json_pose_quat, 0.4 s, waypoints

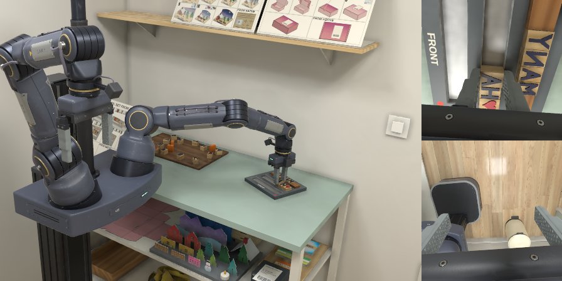R 388 -402 501, 0 0 -100, 0 -100 0, 110. L 459 620 38, 0 0 -100, 44 90 0, 29. Base. Camera 1079 -1089 892, -46 81 -36, 86 51 5
{"right": {"position": [0.388, -0.402, 0.501], "rotation": [0.000, -1.000, 0.000, 0.001], "gripper": 0.110}, "left": {"position": [0.459, 0.620, 0.038], "rotation": [0.001, 0.228, 0.974, -0.001], "gripper": 0.029}, "base": [0.000, 0.000, 0.000]}

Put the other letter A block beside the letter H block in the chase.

{"left": {"position": [0.461, 0.619, 0.031], "gripper": 0.044}}
